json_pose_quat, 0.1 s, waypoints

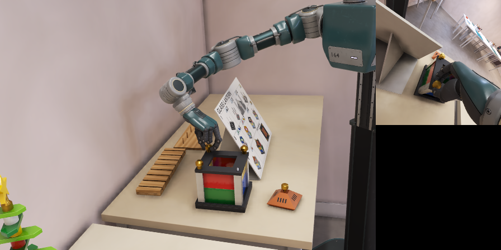R 579 -142 158, 0 1 -100, -54 84 0, 17, tips 15 33 124, 24 65 125, 6 65 123, -10 40 62, -21 39 56. Base. Camera 1222 892 714, -45 -82 -36, -85 51 -9
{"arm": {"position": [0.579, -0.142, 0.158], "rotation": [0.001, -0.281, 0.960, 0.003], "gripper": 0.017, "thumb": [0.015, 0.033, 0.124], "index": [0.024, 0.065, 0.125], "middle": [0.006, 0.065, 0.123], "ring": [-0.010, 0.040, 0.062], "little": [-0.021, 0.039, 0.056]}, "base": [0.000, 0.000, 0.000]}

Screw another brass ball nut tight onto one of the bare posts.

{"arm": {"position": [0.579, -0.141, 0.158], "gripper": 0.002, "thumb": [0.018, 0.055, 0.116], "index": [0.022, 0.052, 0.121], "middle": [0.006, 0.060, 0.121], "ring": [-0.010, 0.040, 0.060], "little": [-0.020, 0.039, 0.056]}}
